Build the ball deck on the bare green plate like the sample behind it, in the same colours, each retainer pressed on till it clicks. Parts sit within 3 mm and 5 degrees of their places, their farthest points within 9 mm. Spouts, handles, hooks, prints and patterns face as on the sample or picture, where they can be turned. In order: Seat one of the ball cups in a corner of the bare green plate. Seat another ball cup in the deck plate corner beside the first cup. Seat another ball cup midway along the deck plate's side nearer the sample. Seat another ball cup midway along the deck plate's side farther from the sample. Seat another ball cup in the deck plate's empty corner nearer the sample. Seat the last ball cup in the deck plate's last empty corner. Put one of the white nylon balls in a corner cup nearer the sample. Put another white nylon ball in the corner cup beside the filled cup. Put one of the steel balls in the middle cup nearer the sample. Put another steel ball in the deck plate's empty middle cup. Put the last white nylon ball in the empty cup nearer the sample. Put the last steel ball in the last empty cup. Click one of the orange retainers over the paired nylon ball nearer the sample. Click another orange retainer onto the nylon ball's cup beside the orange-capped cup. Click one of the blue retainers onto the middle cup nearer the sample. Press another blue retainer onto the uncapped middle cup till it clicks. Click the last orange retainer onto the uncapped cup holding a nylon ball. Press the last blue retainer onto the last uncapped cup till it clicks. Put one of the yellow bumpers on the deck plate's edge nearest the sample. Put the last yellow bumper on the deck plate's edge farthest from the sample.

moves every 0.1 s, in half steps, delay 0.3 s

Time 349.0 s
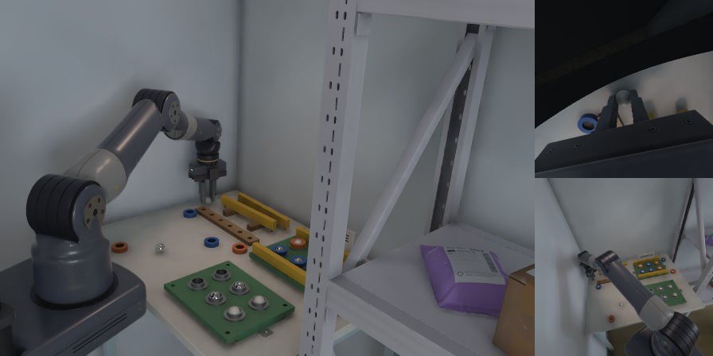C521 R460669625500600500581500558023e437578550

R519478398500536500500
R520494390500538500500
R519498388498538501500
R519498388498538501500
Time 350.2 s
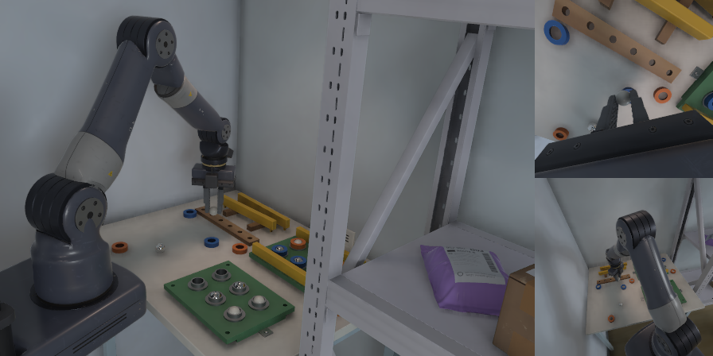C521 R470654570500600500600500493023e440534516

R520500390497536499500
R520502390500538500500
R519506391500538500500
R517516400500538500500
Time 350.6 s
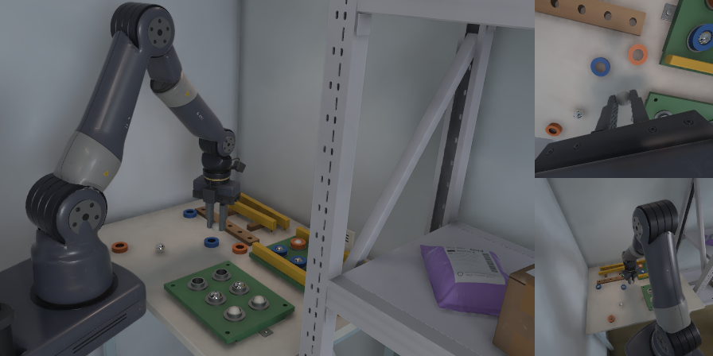C521 R474654542500600500592500461023e442528503

R515526415497536499500
R509526448497530499500
R504522481500520500500
R502512496500510500500
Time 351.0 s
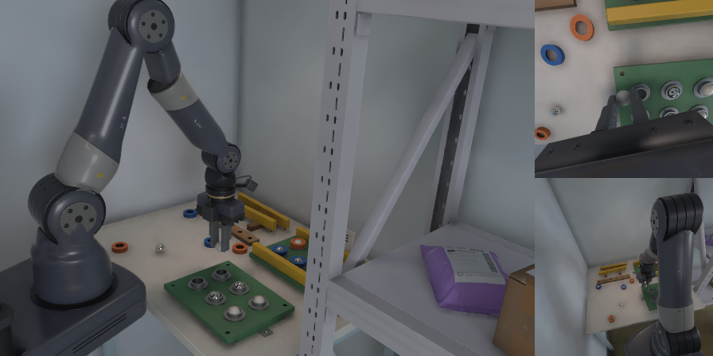C521 R478655519500600501577501436023e444525492

hold
hold
hold
hold
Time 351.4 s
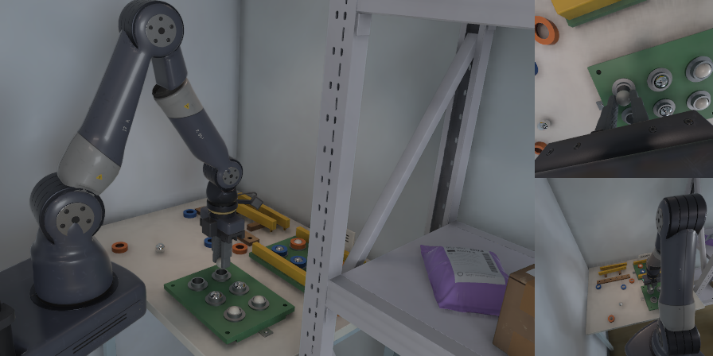C521 R480660512500600500565500424023e448526491

hold
R498500501
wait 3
R499510498
R499518498
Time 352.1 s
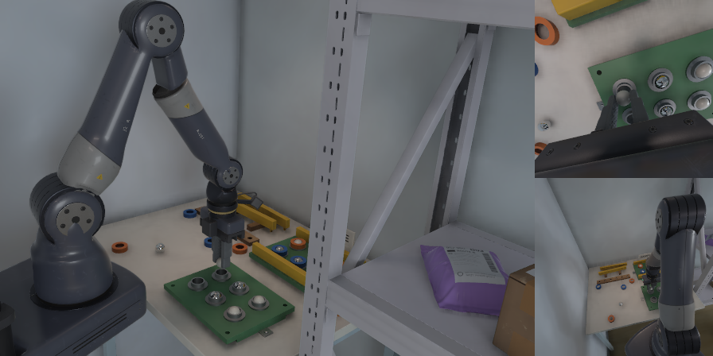C521 R480660513500600500565500424023e448526491

R501520497
R501518497
R500514500
R500510500
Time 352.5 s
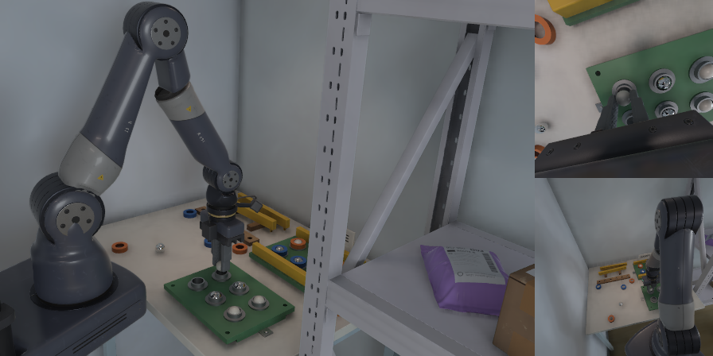C521 R480663513500600500565500424023e450527492

hold
hold
R499502498500500500514
hold
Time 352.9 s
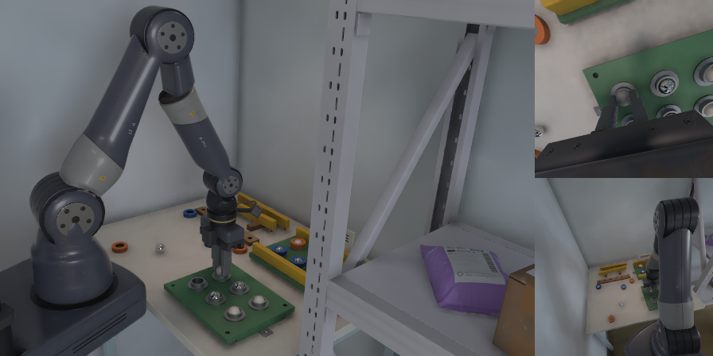C521 R480665512500600500565500424023e452529494

hold
hold
R500490500
R497472502
R484466513
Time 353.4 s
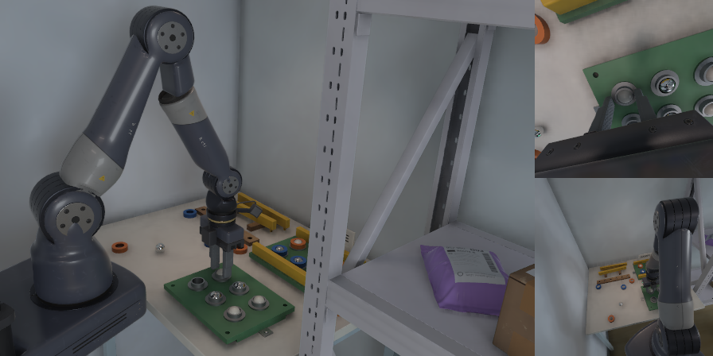C521 R479665512500600500565500424037e452529494

R466470528
R445480544
R426492559
R417498567
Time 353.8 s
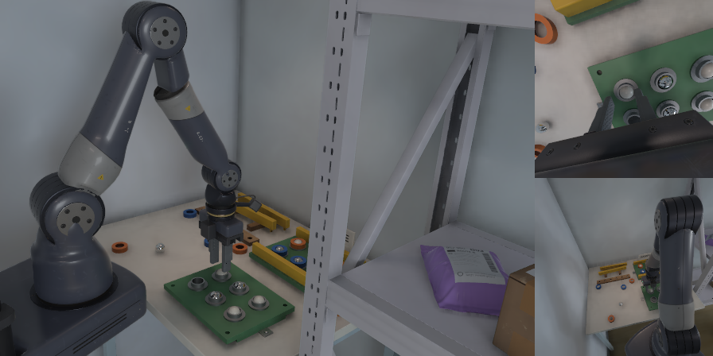C521 R478661514500600500565500424037e448527493

R416500568
R416500568
R414502570
R419506566
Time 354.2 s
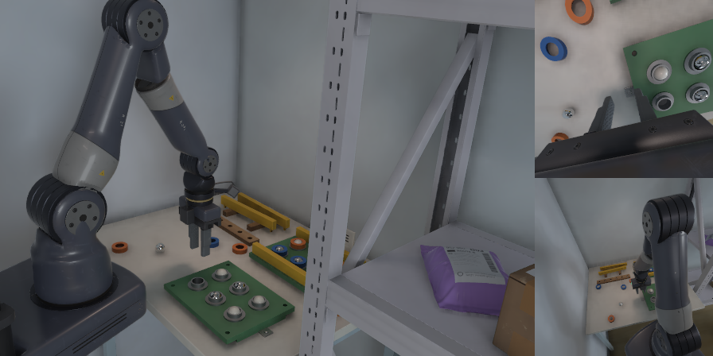C521 R466659524500600500565500424037e438524498

R426512562
R442516546
R469516526
R489512509
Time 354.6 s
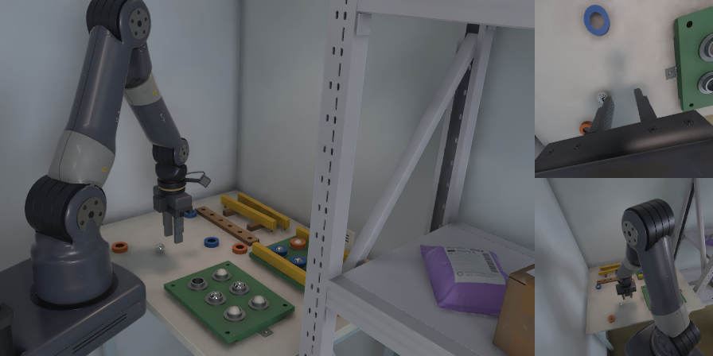C521 R445659541501600499565499424037e429525506

R498506501
hold
hold
hold
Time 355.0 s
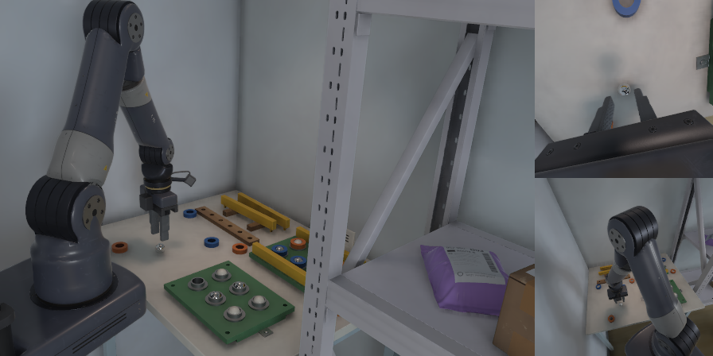C521 R437663547500600499565499424037e426528512

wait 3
R501522497
R501542494
R501542494
R501530497
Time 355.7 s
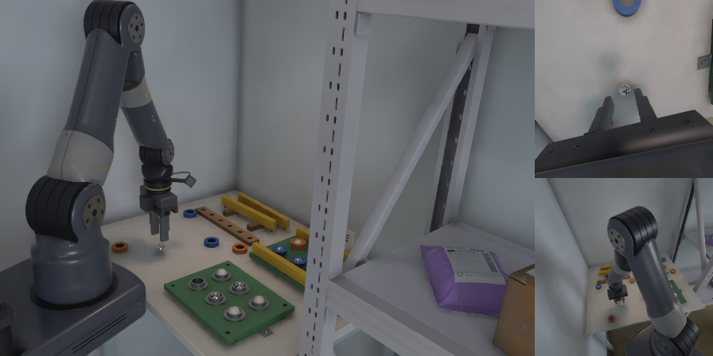C521 R437663547500600500565500424037e426528512

hold
R500504500
hold
hold
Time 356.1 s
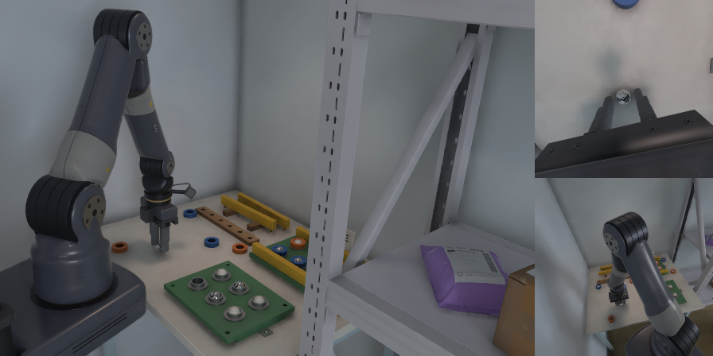C521 R437671547500600500565500424037e428533519

R501498497500500500463
hold
hold
hold
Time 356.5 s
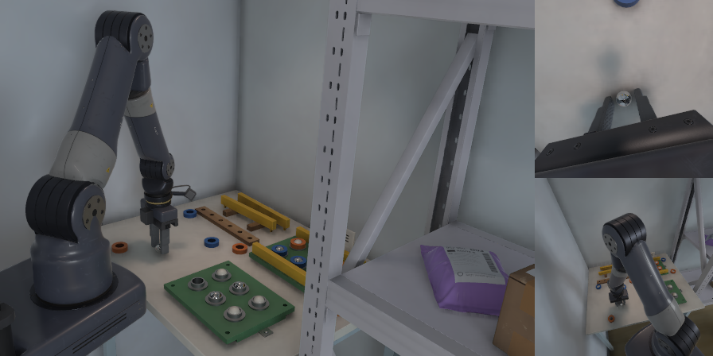C521 R437672547500600500565500424037e429534520

R502494499
R502472496
R508446490
R523436466
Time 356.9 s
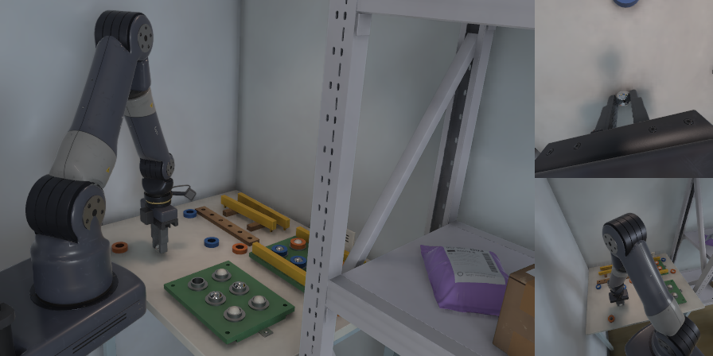C521 R437671547500600500565500424023e429533520

R538442441
R550460423
R556480414
R559494412
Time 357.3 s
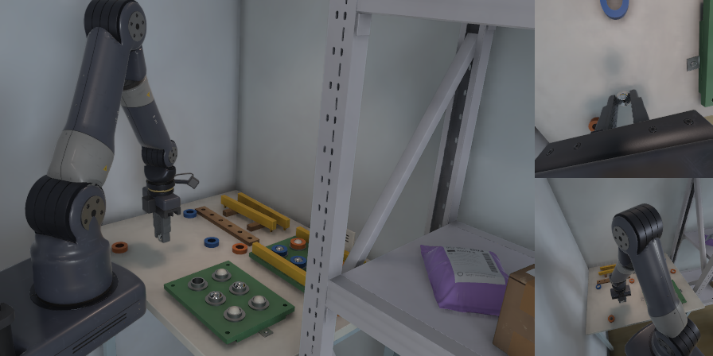C521 R439662544500600500565500424023e427527510

R561498411
R561502411
R558504413
R554510418
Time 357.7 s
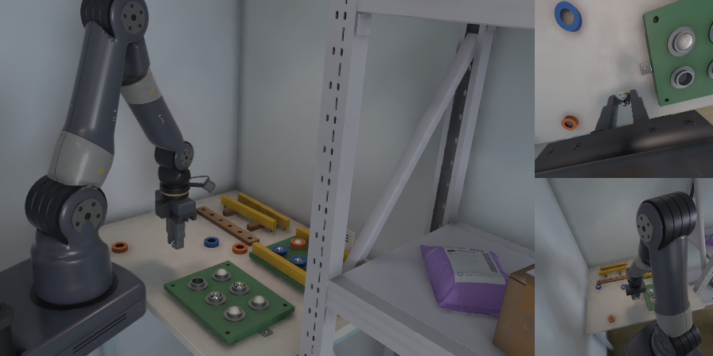C521 R453657524499600500565501424023e431522496

R546516433
R530518456
R513514479499500498500
R504508495
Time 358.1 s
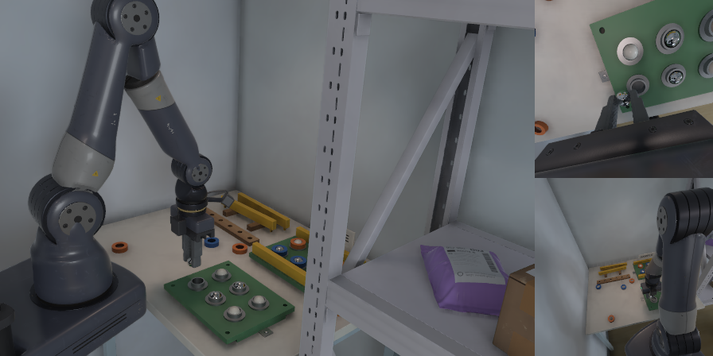C521 R463657508499600501565501424023e438521487

R502504499
hold
hold
R497506499
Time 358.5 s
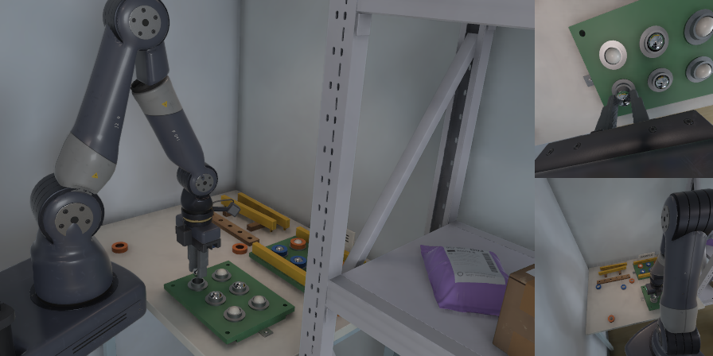C521 R467661502500600500565500424023e443523486

R497514499
R498516501
R500516500
R500514500
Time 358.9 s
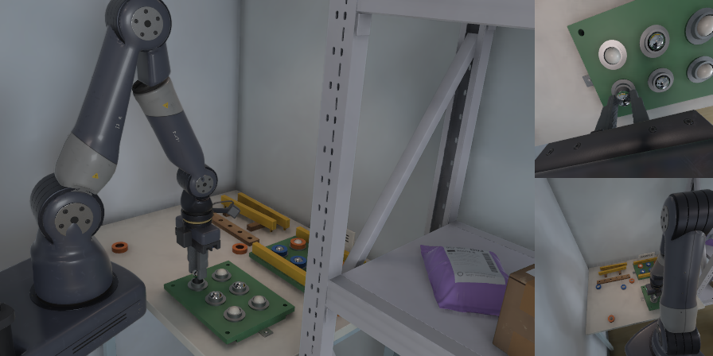C521 R467661502500600500565500424023e443523487

R500512500
hold
hold
R500502500500500500529
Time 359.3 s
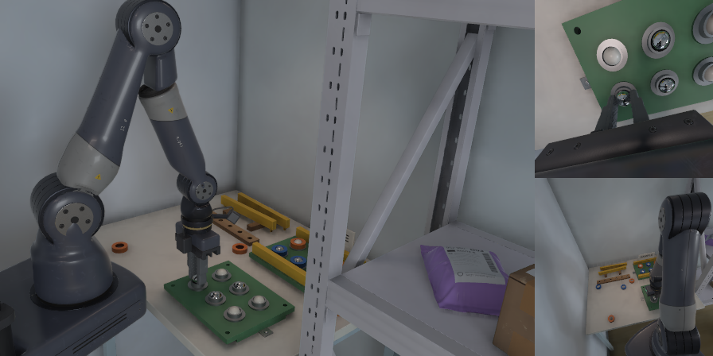C521 R467665502500600500565500424023e447525489

hold
hold
hold
hold
hold
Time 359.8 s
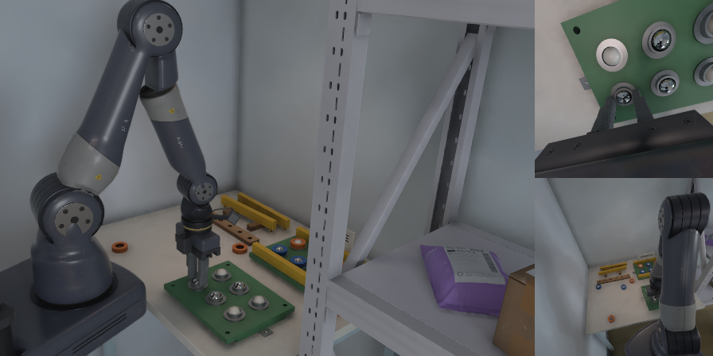C521 R467666502500600500565500424036e448526490

R500496500
R505476511
R513458527
R524462554
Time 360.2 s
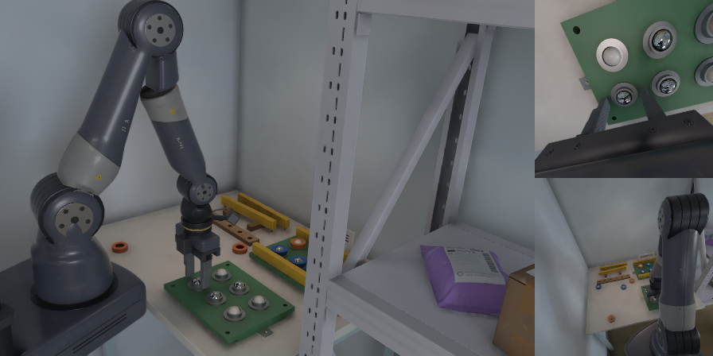C521 R467666502500600500565500424052e448526490

R533478579
R540492591
R541498593
R541500593
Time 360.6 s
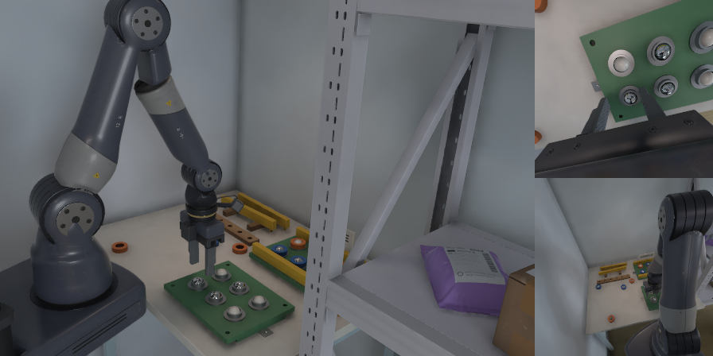C521 R470659508500600500565500424052e442523489

R541500593
R540502591
R540508589
R535518578
